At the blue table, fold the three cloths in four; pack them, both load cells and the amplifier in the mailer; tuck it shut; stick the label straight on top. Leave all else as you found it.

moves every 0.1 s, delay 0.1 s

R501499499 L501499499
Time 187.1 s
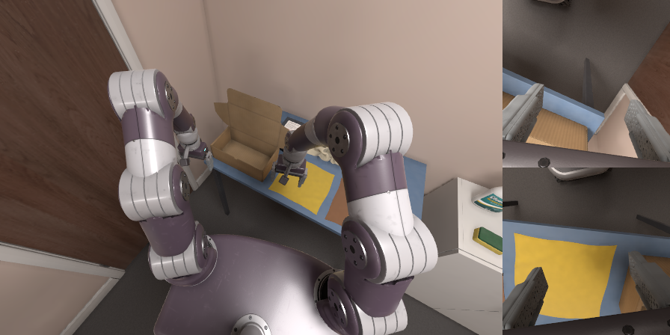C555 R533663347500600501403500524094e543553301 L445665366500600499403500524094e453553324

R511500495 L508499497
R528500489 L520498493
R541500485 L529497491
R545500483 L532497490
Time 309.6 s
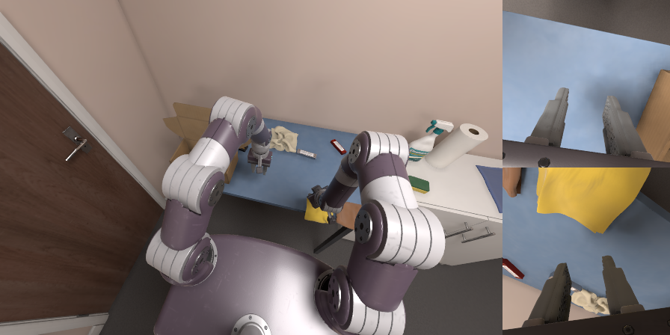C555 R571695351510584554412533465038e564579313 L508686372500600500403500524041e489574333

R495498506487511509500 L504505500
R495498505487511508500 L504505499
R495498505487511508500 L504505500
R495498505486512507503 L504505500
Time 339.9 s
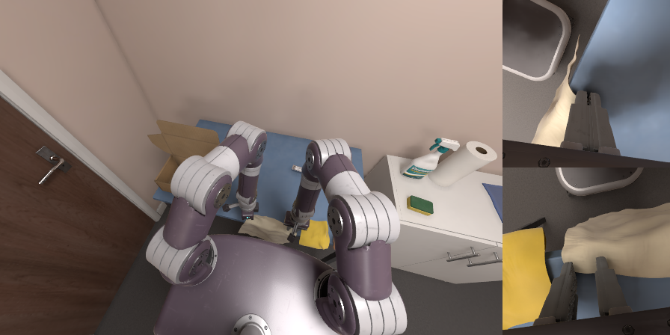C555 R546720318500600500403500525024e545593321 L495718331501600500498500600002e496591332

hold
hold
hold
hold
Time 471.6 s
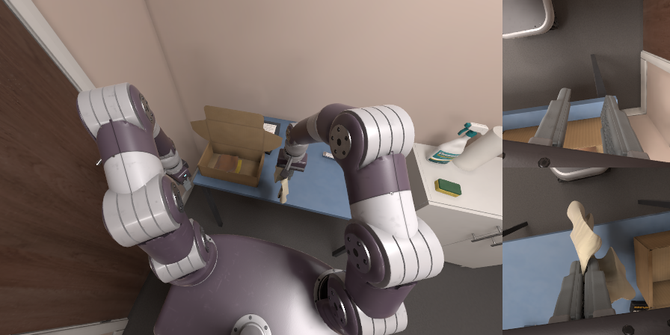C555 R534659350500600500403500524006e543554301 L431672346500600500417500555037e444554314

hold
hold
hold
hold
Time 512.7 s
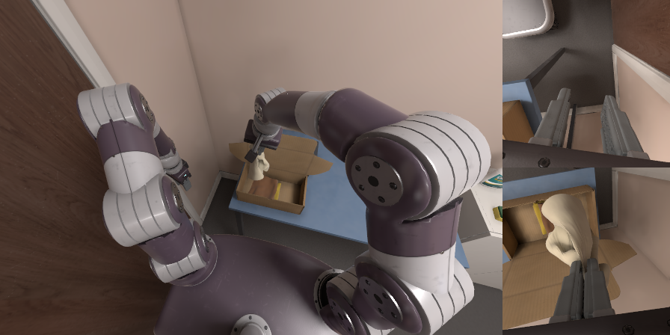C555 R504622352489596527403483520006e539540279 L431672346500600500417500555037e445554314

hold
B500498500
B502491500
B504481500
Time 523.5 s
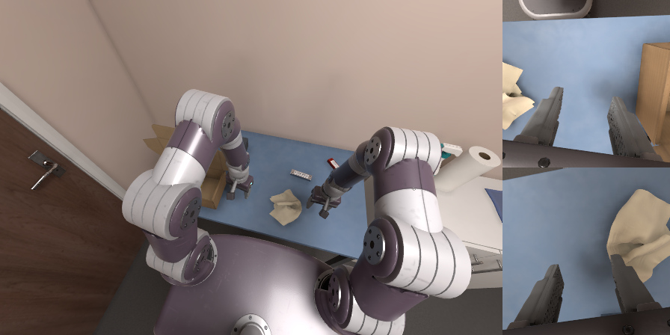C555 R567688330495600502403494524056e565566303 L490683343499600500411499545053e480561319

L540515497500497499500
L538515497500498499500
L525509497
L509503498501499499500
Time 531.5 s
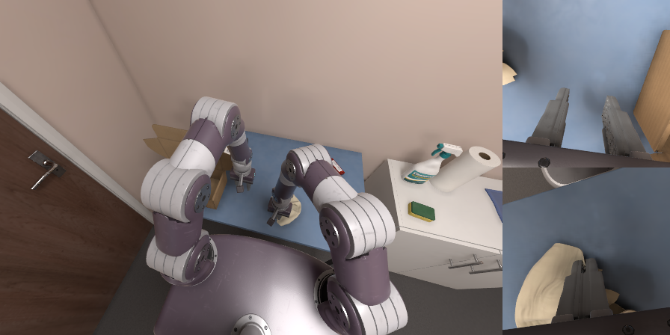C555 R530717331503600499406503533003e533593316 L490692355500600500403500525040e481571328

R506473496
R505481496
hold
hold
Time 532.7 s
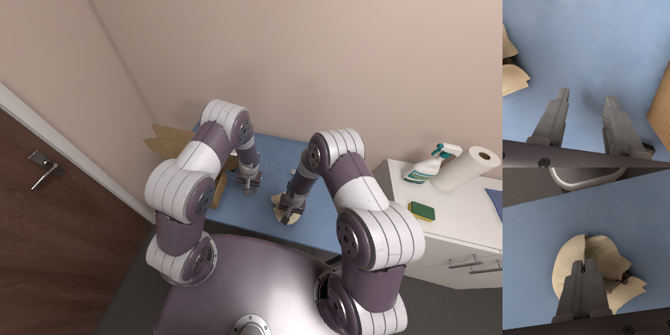C555 R540701328500600500404500526003e541577312 L498693352499600500403499525040e486572327

R524493493500495500500 L518502492
R525497492500494500500 L518502492
R526498492500494500500 L518502491
R526498492500495500500 L517502491
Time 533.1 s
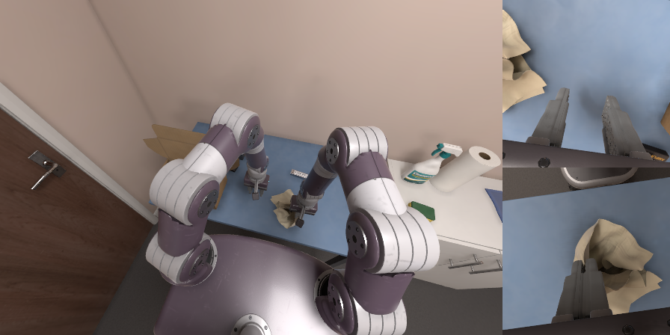C555 R550698325500600500402500518003e550573311 L505694349499600500403499525040e491573325

R526498492500495500500 L517502491
R526498492500495500500 L516502492
R526498492500495499500 L510501494
R525499493500495499500
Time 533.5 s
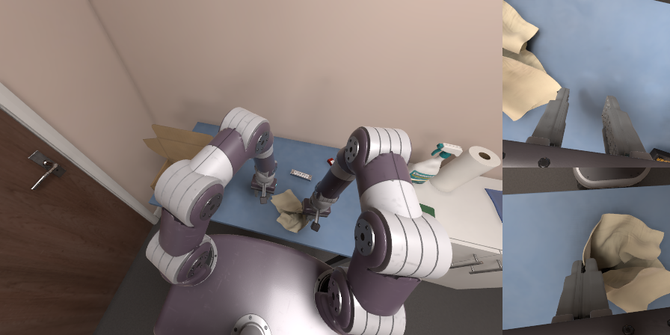C555 R561698323499600500401499511003e559572309 L512695346499600500403499525040e496574323

R515499495 L500500499
R505499498500499500500
hold
hold
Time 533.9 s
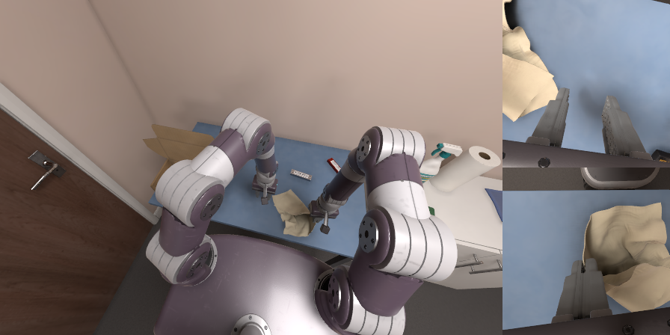C555 R567698321500600500400500508003e564572309 L512696346500600500403500525040e496574323

hold
hold
hold
R499499500
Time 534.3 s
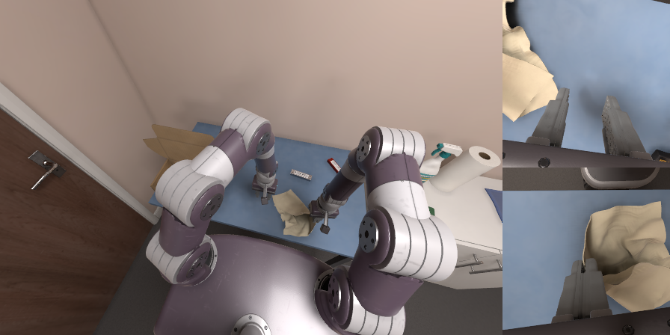C555 R567698321500600500400500508003e564572309 L512696346500600500403500525040e496574323

hold
hold
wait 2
Re501499504 Le500500499
hold
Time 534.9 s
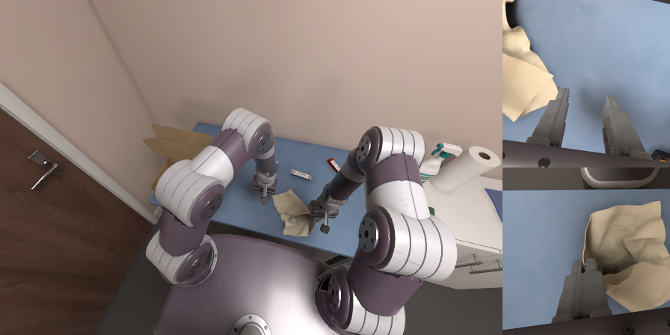C555 R567698321500600500400500508003e564572309 L512696346500600500403500525040e496574323

R500499499 L500499499
R506500498499500502500 L506500489
R508500498500500506500 L515501478
R507501497501500509500 L520502470
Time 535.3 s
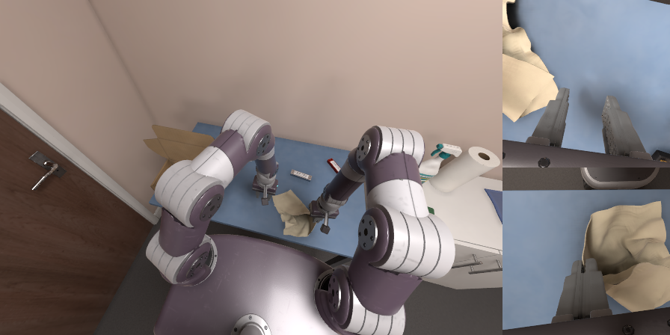C555 R568698321499600500400499508003e566572308 L513696344500600500403500525040e497575322

R507501498502500510500 L521502469
R508500498501500509500 L520501470
R508500499501500509500e515509487 L519502471e510500490
R508500499501500508500 L519502471
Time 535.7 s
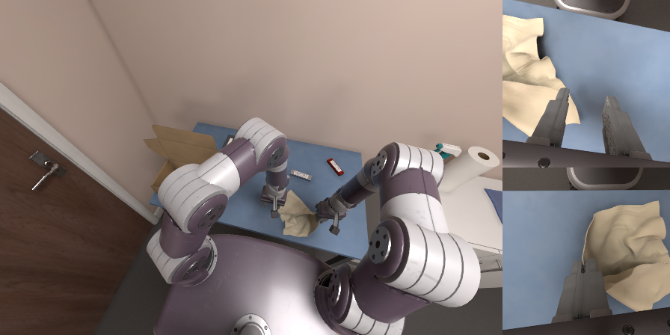C555 R571699321486599501401486508003e571576301 L521697333499600501403499525040e504575315

R508501499501500508500 L520503471500500499497
R509500498501500508500 L520506473
R508500498501500508500 L519512477
R505500498500500506500 L519518482
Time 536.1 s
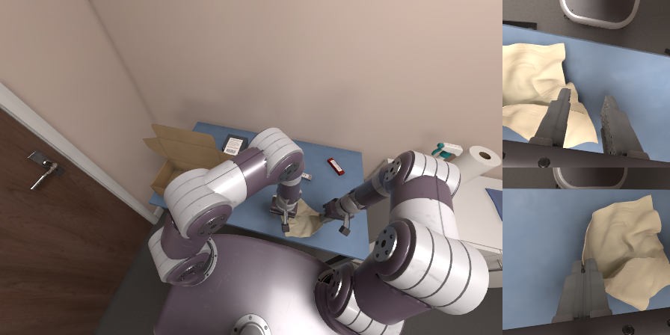C555 R575698321474597502404474508003e578578297 L530698321500600501403499525037e511575308

L520523486
R499499500 L520525488
L518524488
L512515492
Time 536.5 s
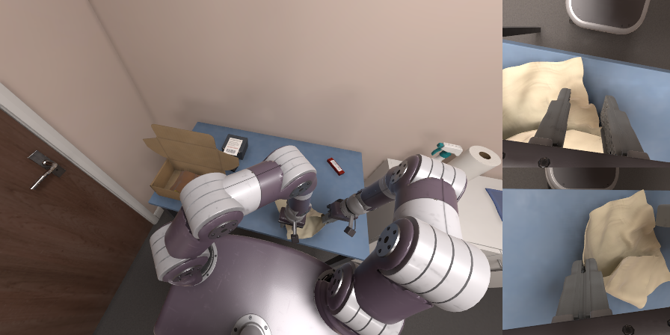C555 R576698320469595502405469508003e581579296 L538707315499600500403499525037e518584304

L504506496
L500500499
hold
hold
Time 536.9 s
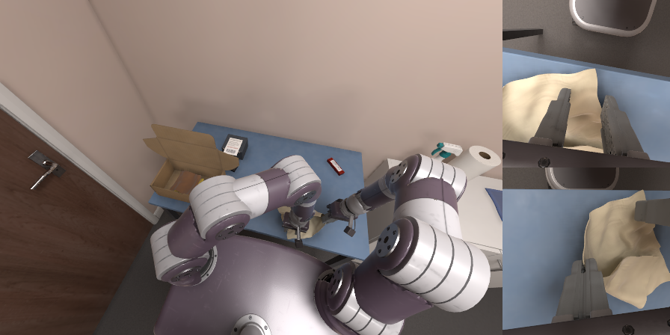C555 R576698320469595502405469508003e580579297 L542712313500600500403500525037e521588303

hold
L499499500
hold
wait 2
L503504494500492500500
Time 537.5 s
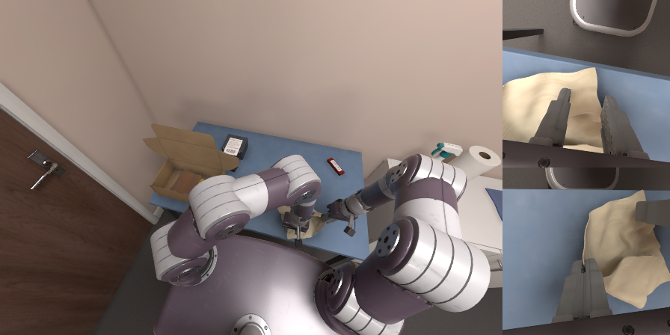C555 R576698320469595502405469508003e581579297 L542711313500600500403500525037e521588303

L507509489500485500500
L507512488500483499500
L504512491499485498500
L501510496499491498500
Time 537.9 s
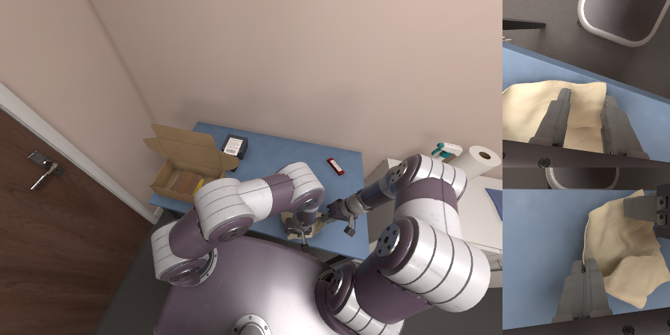C555 R576698320469595502405469508003e580579297 L544715310500600500400500506037e523591301

L500508499500497499500
L499506499
L499505499500500500494
L500502499
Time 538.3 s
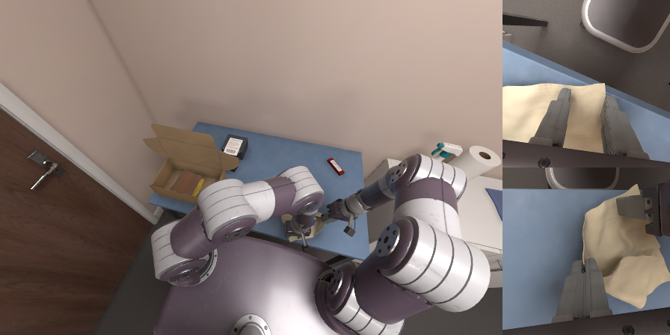C555 R576698320469595502405469508003e581579297 L545719309501600500400501501036e524595300

L501502500500500499492
L503502500
L503502500500500500496
L502502499
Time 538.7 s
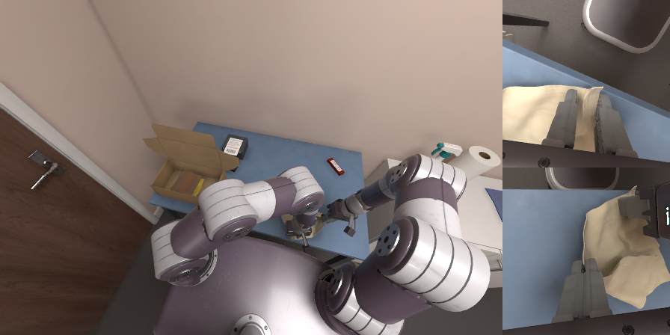C555 R576698320469595502405469508003e581579297 L546719310501600500400501501019e525595301

L502502499500500500494
L502502499
L502502499500501499496
L502502499
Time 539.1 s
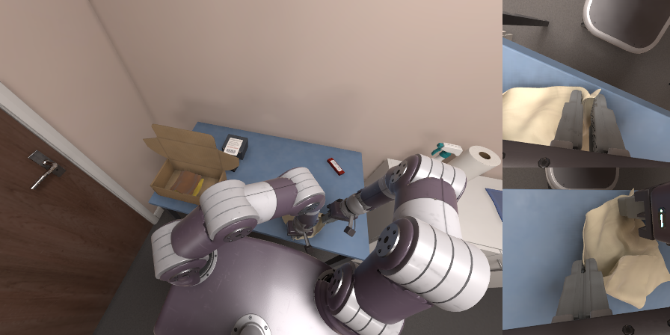C555 R576698320469595502405469508003e581579297 L547719310501600500400501500010e525596300

L502502499500500499495
L503502499500500500495
L503502499
hold
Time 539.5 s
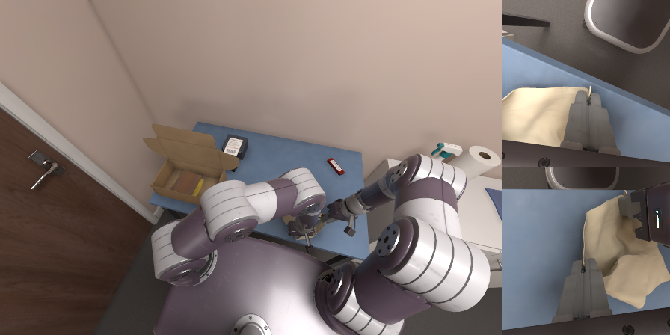C555 R576698320469595502405469508003e581579297 L548719309501600500400501501003e525596300

hold
L499501499
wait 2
L498493499
L497484500500500501500
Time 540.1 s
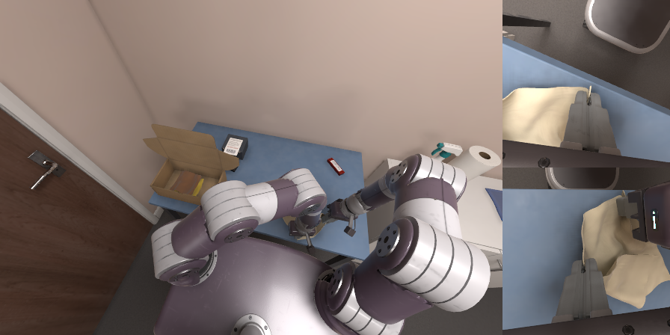C555 R576698320469595502405469508003e581579297 L549719309501600500400501501003e526596300

L496476501
L494473502
L495481502
hold
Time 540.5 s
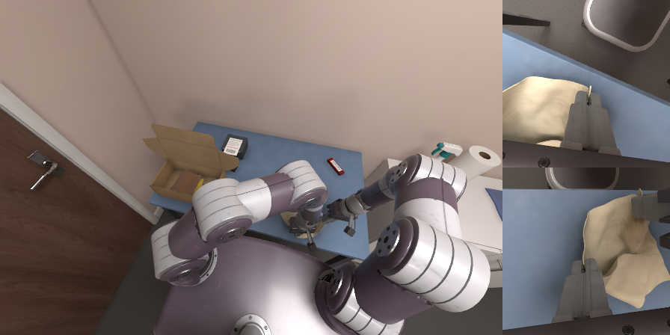C555 R576698320469595502405469508003e580579297 L547709310501600500400501501003e523588300

hold
hold
hold
hold
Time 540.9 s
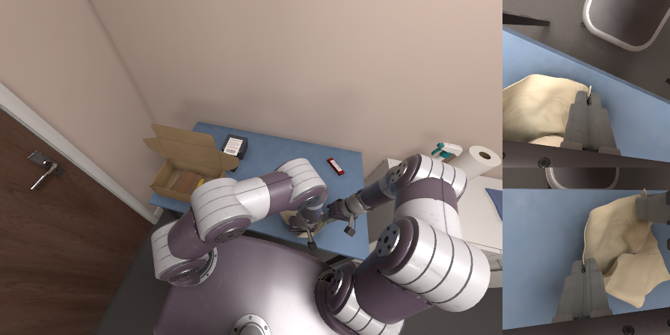C555 R576698320469595502405469508003e581579297 L547709310500600500400500501003e523587300

hold
L499499498
hold
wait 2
R496495502501494496500 L494490501500494500500
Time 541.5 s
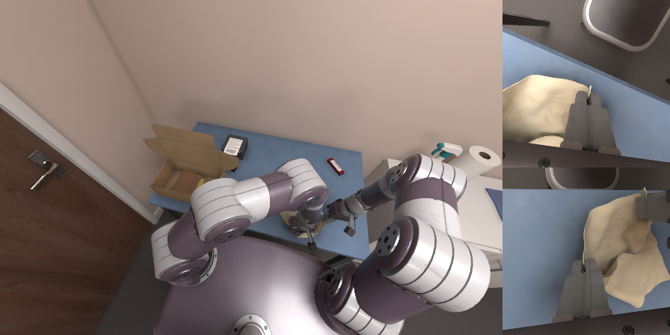C555 R576698320469595502405469508003e580579297 L547709310500600500400500501003e523587299

R494490505502488493500 L489480502500489500500
R492487506502486492500 L486475502500486500500
R491488506502487492500 L485475501500486500500
R492488506501487492500 L486475501500486501500
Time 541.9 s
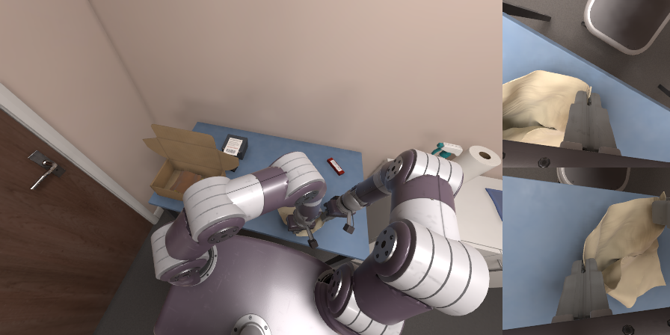C555 R574695322476597501403476494003e576576297 L544702311500600500401500488003e519580300

R493488507501486492500 L487475501500486501500
R493488507502486492500 L487475502500486501500
R492488507502486492500 L487476502500486500500
R492487506502487492500 L487476503500488500500
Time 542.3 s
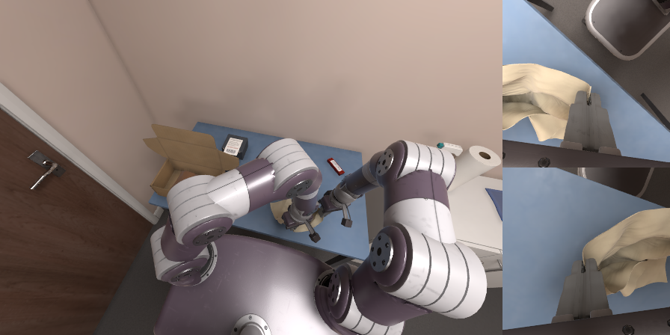C555 R572691325488599499404488475003e569570298 L539692311500600500405500468003e513571299

R492486507502487492500 L487475506500490500500
R490484509501489494500 L487475509500493501500
R488480513500492496500 L487475511500495501500
R487477516500494499500 L487475512500495500500
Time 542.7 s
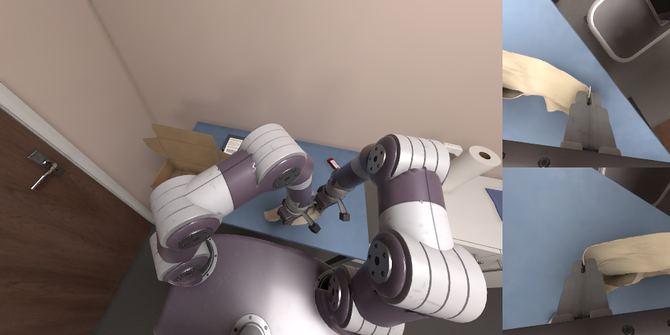C555 R569685329499600500409499458003e563565298 L534682314500600500411500454003e507562299

R486475518500495500500 L487475512500495500500
R485475518500495500500 L487475511500495501500
R485475517500495500500 L487475511500496501500
R485475517500495500500 L487475511500496501500
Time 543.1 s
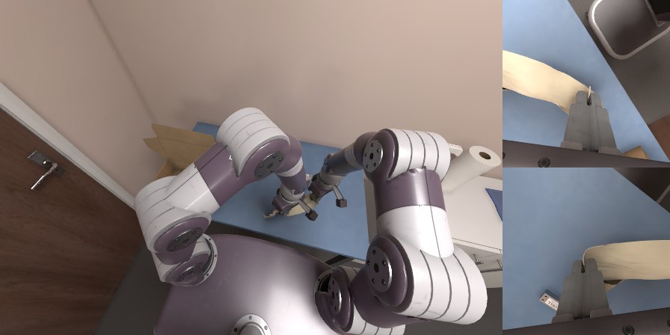C555 R563675336500600500413500451003e558561296 L529672319500600500415500448003e499555299

R485474518500495500500 L488475512501495500500
R485475518500495501500 L486477513501495500500
R485475518500495501500 L485480514500496501500
R484478519502496500500 L484482517500497501500
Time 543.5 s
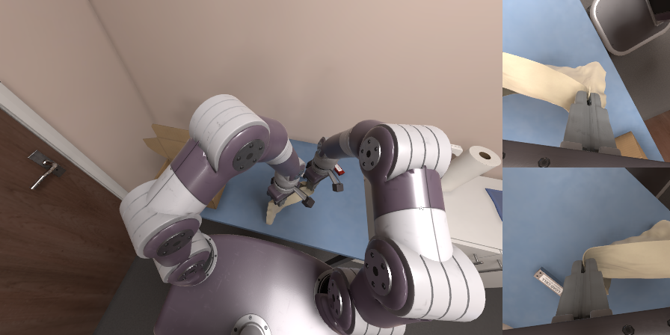C555 R557665343500600500417500444003e554557296 L524662324500600500418500443003e491549298

R482481521504497500500 L483484519500497500500
R480483523505497501500 L482485519500497500500
R479484523506497501500 L482486519500497501500
R480484524506497501500 L482486519501497501500
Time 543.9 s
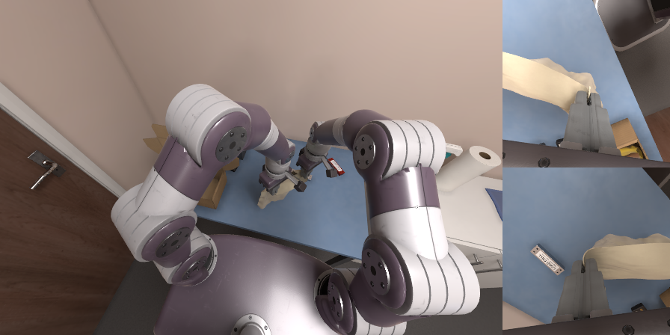C555 R551657351500600503420502441003e551556296 L518656331501600500420500439003e485546298

R480485524506497501500 L482486519501497501500
R479485523506497501500 L482487519500497500500
R479485523507497501500 L482490520500498500500
R479490524507497501500 L481496520
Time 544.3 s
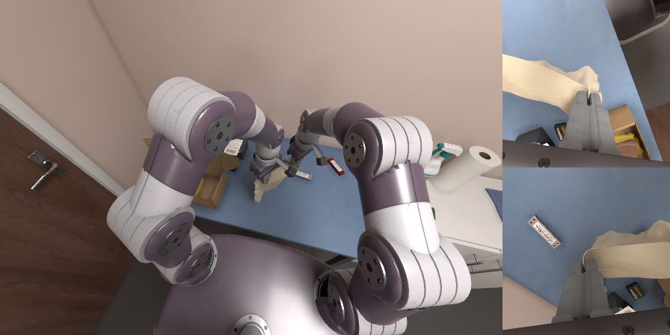C555 R542651361499599511422506438003e548556298 L510650339500600500423500436003e480544300

R478497525507498501500 L481502521
R477503526507499502500 L481505522
R478505526507500503500 L481505522
R478506525508500503500 L481505521
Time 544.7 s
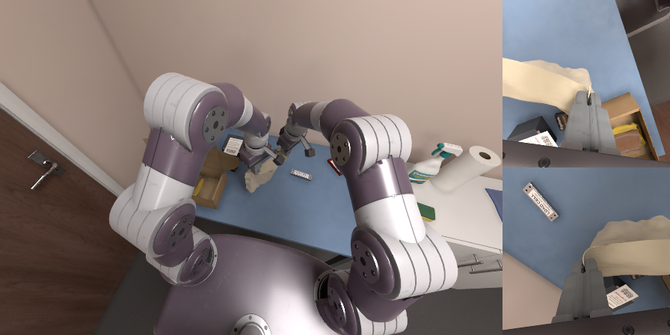C555 R533648372497598520424511436003e544558301 L503649348501600499424500435003e478545305

R479505523507500502500 L482504519
R486503514505500501500 L488502512
hold
R500499499
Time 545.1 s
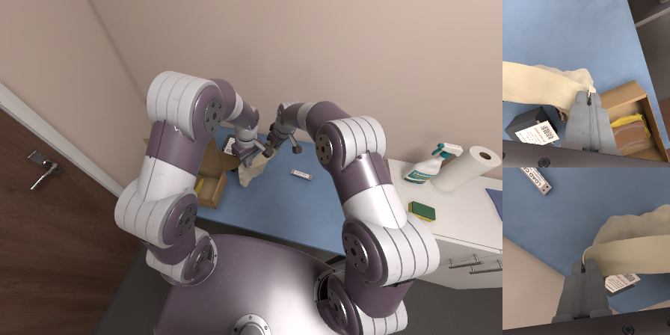C555 R524651382494595529424515437003e541563305 L495651357501600499424500435003e476547309

hold
R501499499
hold
R501500499 L501500499
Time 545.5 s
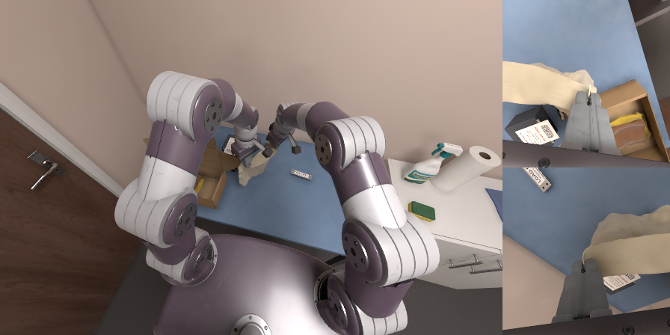C555 R524651383494595530424515437003e540563305 L495651357500600500424500435003e476547310

L502499499
hold
R501499499
hold
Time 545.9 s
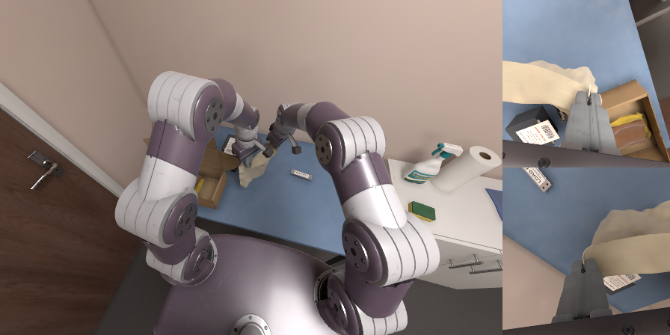C555 R524651382494595530424515437003e541563305 L495651357500600500424500435003e476547310

hold
hold
hold
hold
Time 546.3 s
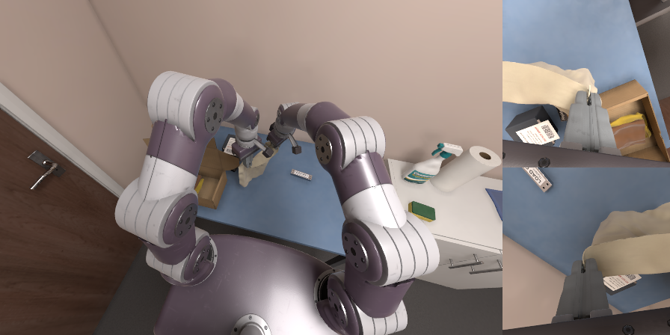C555 R524651383494595530424515437003e541563305 L495651357500600500424500435003e476547310

hold
hold
hold
hold
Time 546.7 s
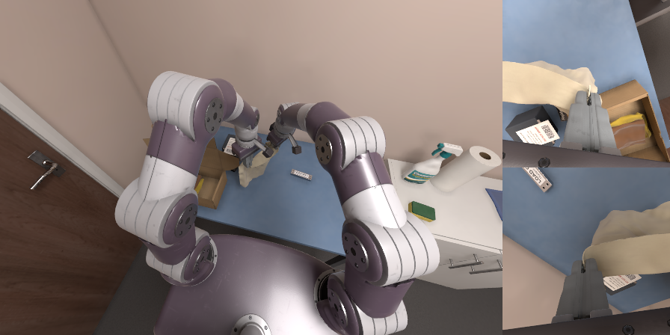C555 R524651383494595530424515437003e541563305 L495651357500600500424500435003e476547310

hold
hold
hold
hold
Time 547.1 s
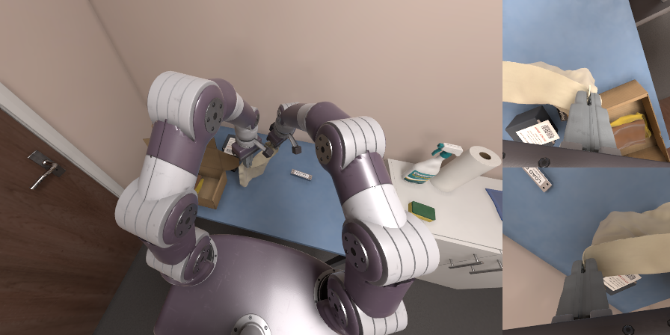C555 R524651383494595530424515437003e541563305 L495651357500600500424500435003e476547310

hold
hold
hold
hold
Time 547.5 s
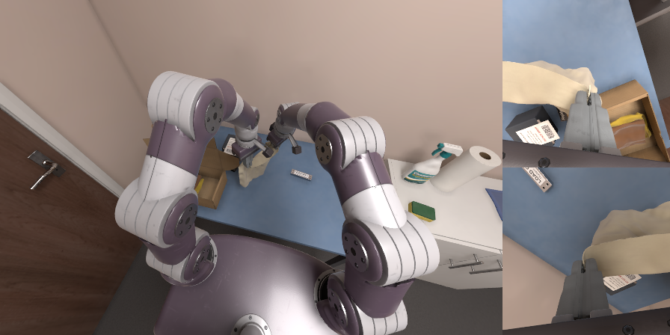C555 R524651383494595530424515437003e541563305 L495651357500600500424500435003e476547310

hold
hold
hold
hold
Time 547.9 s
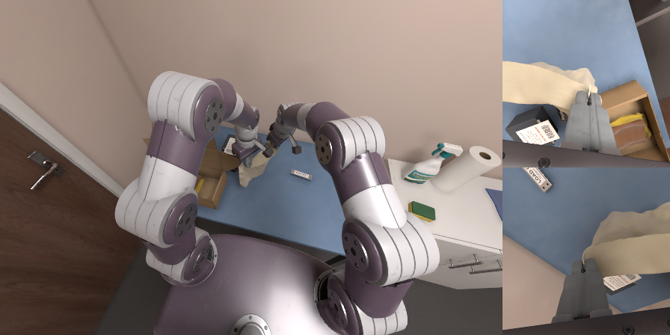C555 R524651383494595530424515437003e541563305 L495651357500600500424500435003e476547310

hold
hold
hold
hold
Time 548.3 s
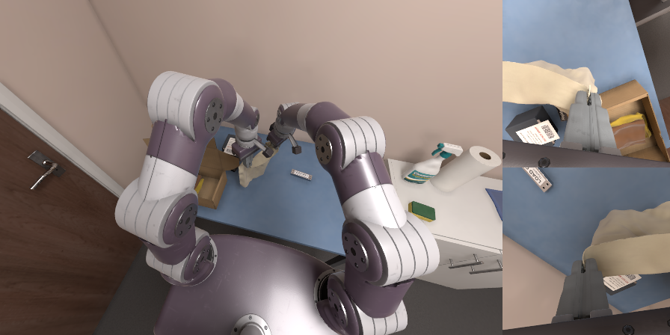C555 R524651383494595530424515437003e541563305 L495651357500600500424500435003e476547310

hold
hold
hold
hold
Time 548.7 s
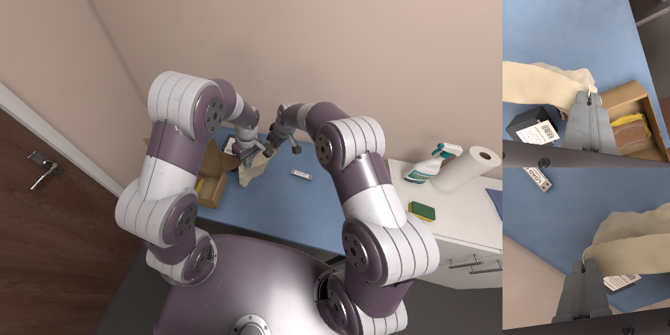C555 R524651383494595530424515437003e541563305 L495651357500600500424500435003e476547310

hold
hold
hold
hold
